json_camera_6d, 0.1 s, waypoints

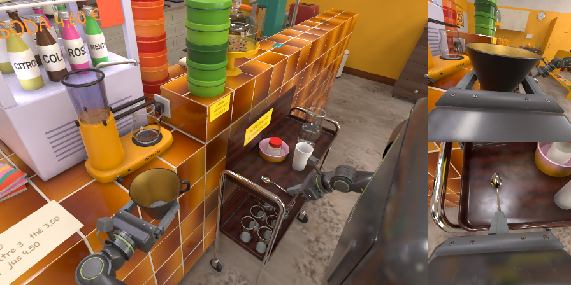R 286 180 937, -55 33 77, 61 -48 63, 0. L -144 151 653, 46 -57 68, 89 27 -37, 93. Camera 1472, 4 -78 -62
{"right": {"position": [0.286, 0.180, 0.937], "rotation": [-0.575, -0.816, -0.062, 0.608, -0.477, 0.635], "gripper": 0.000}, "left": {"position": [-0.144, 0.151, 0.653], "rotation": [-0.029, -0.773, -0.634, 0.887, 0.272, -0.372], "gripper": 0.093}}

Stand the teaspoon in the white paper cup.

{"right": {"position": [0.290, 0.182, 0.939], "rotation": [-0.584, -0.810, -0.049, 0.610, -0.478, 0.632], "gripper": 0.000}, "left": {"position": [-0.143, 0.150, 0.654], "rotation": [-0.029, -0.773, -0.634, 0.887, 0.272, -0.372], "gripper": 0.084}}
